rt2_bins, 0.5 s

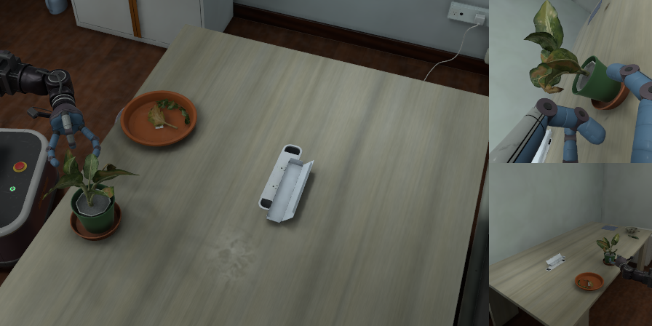R 585 -349 139, 35 -94 0, 0 0 -100, 78, tips 0 27 99, 48 28 147, -50 28 147. Camera 1061 -1453 1389, -3 65 -76, 100 4 0

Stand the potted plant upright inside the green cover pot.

0 125 135 128 128 128 126 114 128 129 130 128 128 128 128 128 128
